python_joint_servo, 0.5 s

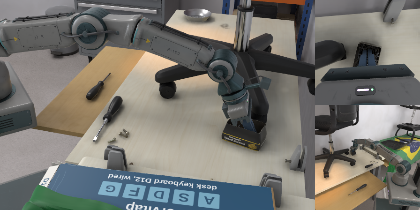R joints 42 71 -5 36 7 46 -3, 658 -562 774, 34 -31 -89, -68 -73 -1, 4. Torso joints 398. Camera -18 -1201 1411, 43 74 -52, 87 -50 1
arm.servo_j([0.731, 1.239, -0.091, 0.622, 0.124, 0.806, -0.049])
arm.gripper.move(0.004)
torso.move(0.398)

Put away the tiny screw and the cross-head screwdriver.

arm.gripper.move(0.000)
